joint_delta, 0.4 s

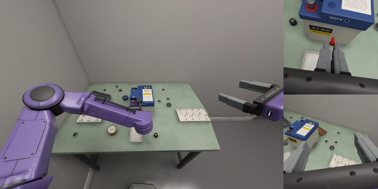R joints 145 113 79 140 77 71 -23, 416 -315 447, 87 39 -31, 47 -85 26, 94. L joints 110 21 68 120 22 97 82, 501 23 180, 73 6 -68, 8 -100 0, 8. Torso joints 792. Base. Camera 134 4 666, 75 4 -66, 6 -100 0

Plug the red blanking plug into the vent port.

R501502500500502500498500 L475451502413493476490492 B500500500
